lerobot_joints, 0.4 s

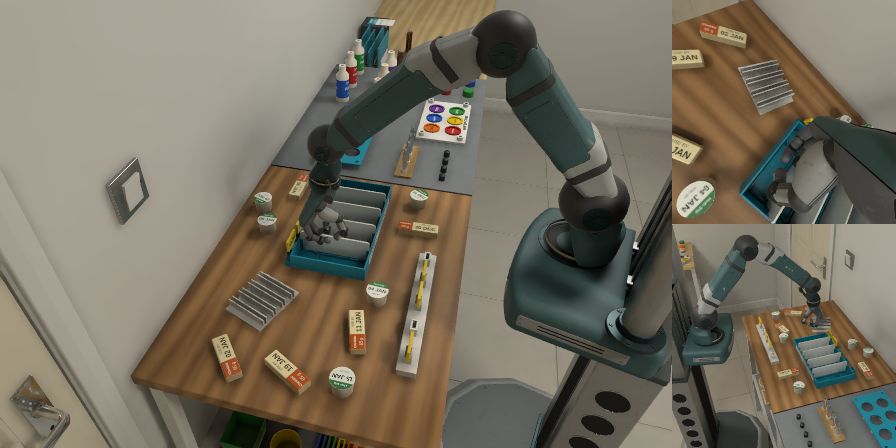R joints -16 32 102 42 1, 517 144 106, -52 -14 -84, 82 21 -54, 4, tips 17 32 107, 18 58 108, 6 44 74. Torso joints 667. Base. Camera 107 856 866, 37 -66 -65, -87 -49 -1
{"j1.pos": -15.6, "j2.pos": 31.8, "j3.pos": 101.6, "j4.pos": 42.1, "j5.pos": 1.0, "grip.pos": 4, "thumb_x.pos": 17.5, "thumb_y.pos": 31.7, "thumb_z.pos": 106.8, "index_x.pos": 18.4, "index_y.pos": 57.7, "index_z.pos": 107.8, "middle_x.pos": 6.3, "middle_y.pos": 43.5, "middle_z.pos": 74.4, "t1.pos": 666.6, "forward.pos": 0.0, "left.pos": 0.0, "turn_left.pos": 0.0}

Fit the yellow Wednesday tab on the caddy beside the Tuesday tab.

{"j1.pos": -25.4, "j2.pos": 23.8, "j3.pos": 115.1, "j4.pos": 38.6, "j5.pos": 11.1, "grip.pos": 0, "thumb_x.pos": 17.6, "thumb_y.pos": 35.2, "thumb_z.pos": 106.5, "index_x.pos": 17.8, "index_y.pos": 57.3, "index_z.pos": 108.5, "middle_x.pos": 6.3, "middle_y.pos": 43.5, "middle_z.pos": 74.8, "t1.pos": 666.6, "forward.pos": -0.1, "left.pos": 0.0, "turn_left.pos": 0.0}
